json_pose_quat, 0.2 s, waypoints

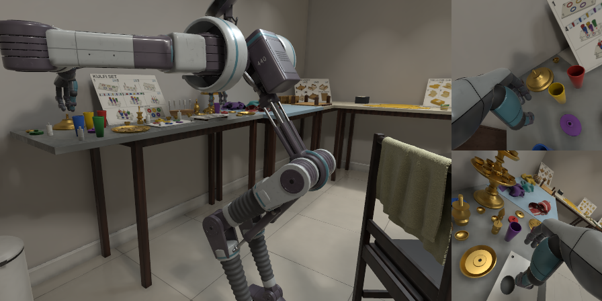R 632 -494 913, 0 -2 -100, -1 -100 2, 82, tips 21 7 153, 34 108 155, 9 110 155. L 748 377 937, 0 0 -100, -100 -3 0, 31, tips 22 -33 153, 34 -84 154, 9 -84 154. Base. Camera -550 932 1047, 60 -77 -24, -79 -61 0
{"right": {"position": [0.632, -0.494, 0.913], "rotation": [0.009, 1.000, -0.007, 0.000], "gripper": 0.082, "thumb": [0.021, 0.007, 0.153], "index": [0.034, 0.108, 0.155], "middle": [0.009, 0.110, 0.155]}, "left": {"position": [0.748, 0.377, 0.937], "rotation": [0.002, -0.718, 0.696, 0.001], "gripper": 0.031, "thumb": [0.022, -0.033, 0.153], "index": [0.034, -0.084, 0.154], "middle": [0.009, -0.084, 0.154]}, "base": [0.000, 0.000, 0.000]}

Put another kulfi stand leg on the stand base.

{"right": {"index": [0.034, 0.109, 0.155], "middle": [0.009, 0.110, 0.154]}, "left": {"position": [0.760, 0.428, 0.934], "rotation": [0.001, -0.709, 0.705, 0.001], "thumb": [0.021, -0.033, 0.153]}}
